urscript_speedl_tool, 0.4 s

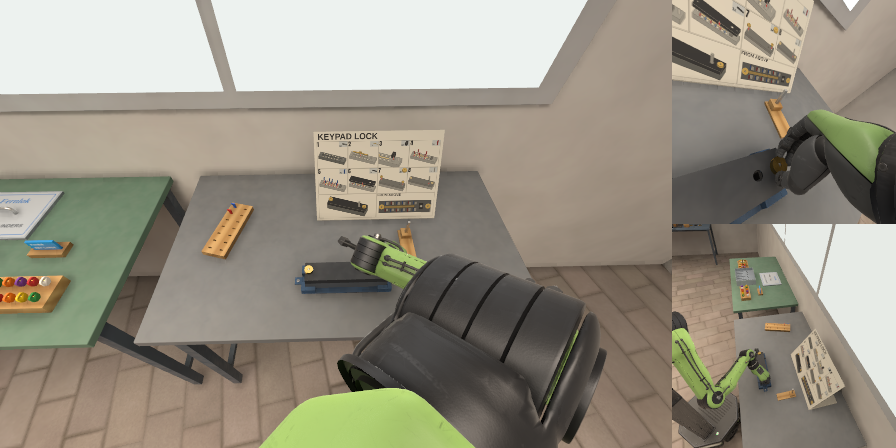R 138 710 406, 0 100 0, 73 0 68, 14, tips 11 32 123, 24 61 125, 6 59 124, -10 41 57. Base. Head -46 52. Camera 786, 0 78 62, 100 0 0

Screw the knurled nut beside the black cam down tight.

speedl(in_tool([-0.001, -0.001, 0.000, -0.05, 0.03, 0.87]), a=5)
rq_move(254)
set_thumb([0.005, -0.017, 0.007])
set_index([0.002, 0.009, 0.003])
set_middle([-0.001, 0.009, 0.004])
set_ring([0.000, 0.004, -0.004])
set_base([0.000, 0.000, 0.000])
set_head([0.00, 0.00])
